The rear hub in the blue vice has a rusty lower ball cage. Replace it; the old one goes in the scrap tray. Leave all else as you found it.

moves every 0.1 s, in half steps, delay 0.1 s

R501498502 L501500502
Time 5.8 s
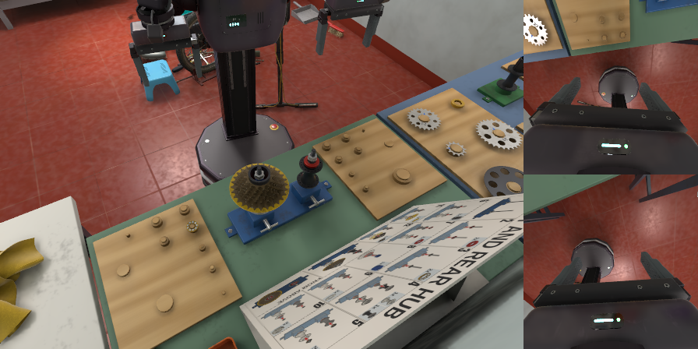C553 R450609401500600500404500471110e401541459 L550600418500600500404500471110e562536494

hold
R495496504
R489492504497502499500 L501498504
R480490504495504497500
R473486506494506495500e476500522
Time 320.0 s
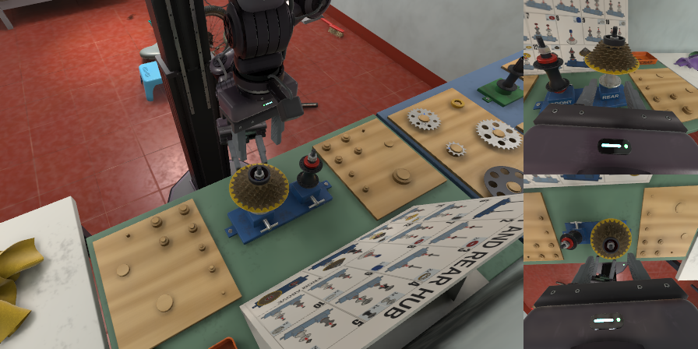C553 R501600340500600500416500446060e434507322 L496634359525521405403500475050e532586461

L493494519
R499500503
hold
hold
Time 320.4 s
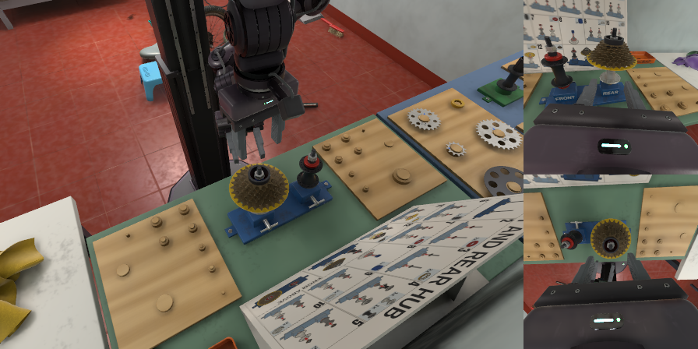C553 R501600340500600500416500446060e434507322 L495634361525521405403500475050e532586463

hold
hold
hold
hold
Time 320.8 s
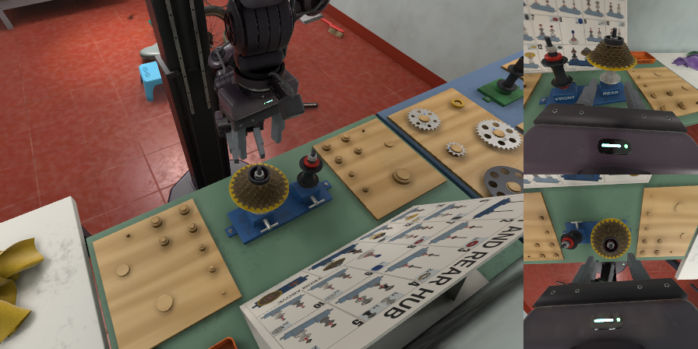C553 R501600340500600500416500446060e434507322 L495634361525521405403500475050e532586463

hold
hold
hold
hold
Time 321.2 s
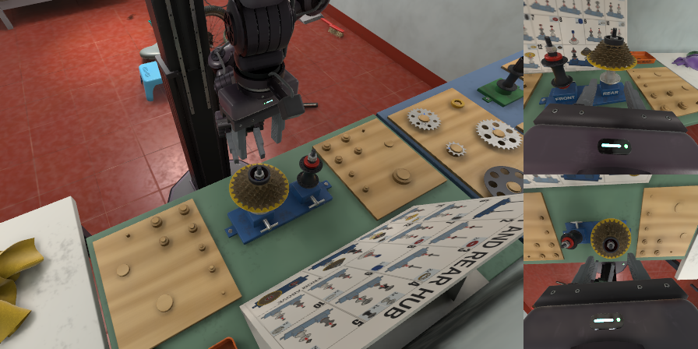C553 R501600340500600500416500446060e434507322 L495634361525521405403500475050e532586463

done
